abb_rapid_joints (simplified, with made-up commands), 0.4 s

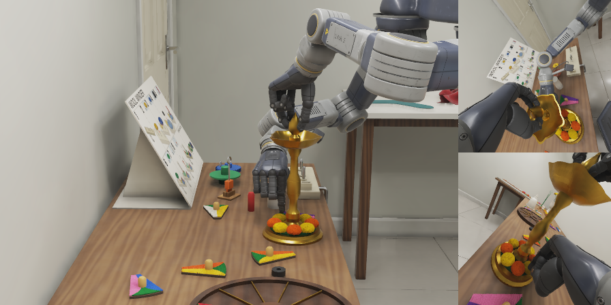R joints 70 45 -101 101 89 -51 -51, 395 -56 827, 1 35 -94, 31 89 33, 0, tips 21 44 81, 19 41 121, 6 43 74, -10 40 66, -22 39 60. L joints 33 95 -80 114 88 -61 17, 375 -17 1027, 0 -1 -100, -40 92 0, 21, tips 15 -30 123, 24 -65 124, 6 -66 123, -10 -40 63, -21 -39 57. Torso joints 557. Base. Camera 716 1360 1330, -14 -96 -25, -99 14 0
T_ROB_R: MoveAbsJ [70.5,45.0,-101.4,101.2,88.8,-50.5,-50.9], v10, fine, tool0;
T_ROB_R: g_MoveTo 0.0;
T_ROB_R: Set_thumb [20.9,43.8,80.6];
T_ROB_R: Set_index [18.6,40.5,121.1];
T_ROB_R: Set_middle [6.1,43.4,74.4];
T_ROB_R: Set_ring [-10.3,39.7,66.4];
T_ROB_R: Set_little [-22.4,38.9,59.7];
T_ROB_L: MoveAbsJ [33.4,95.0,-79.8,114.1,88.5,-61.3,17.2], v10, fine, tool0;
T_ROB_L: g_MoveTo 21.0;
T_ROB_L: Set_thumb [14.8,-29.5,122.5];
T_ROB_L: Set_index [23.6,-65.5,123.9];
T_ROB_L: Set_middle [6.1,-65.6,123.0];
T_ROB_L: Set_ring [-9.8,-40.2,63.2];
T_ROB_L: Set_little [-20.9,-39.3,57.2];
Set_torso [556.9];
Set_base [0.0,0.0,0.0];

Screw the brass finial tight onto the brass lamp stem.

T_ROB_R: MoveAbsJ [70.4,44.6,-102.0,100.3,88.4,-50.4,-51.7], v20, fine, tool0;
T_ROB_R: Set_thumb [21.5,44.1,80.6];
T_ROB_R: Set_index [17.4,40.4,121.3];
T_ROB_R: Set_middle [5.8,43.9,74.6];
T_ROB_R: Set_ring [-10.2,39.5,66.6];
T_ROB_R: Set_little [-22.4,38.3,59.9];
T_ROB_L: MoveAbsJ [33.1,95.8,-79.8,114.7,86.8,-61.5,21.5], v10, fine, tool0;
T_ROB_L: g_MoveTo 37.5;
T_ROB_L: Set_thumb [15.0,-20.6,124.5];
T_ROB_L: Set_index [23.5,-71.9,126.0];
T_ROB_L: Set_middle [6.2,-72.3,125.9];
T_ROB_L: Set_ring [-9.8,-40.2,65.2];
T_ROB_L: Set_little [-20.9,-39.4,59.1];
Set_base [-0.1,-0.1,0.0];
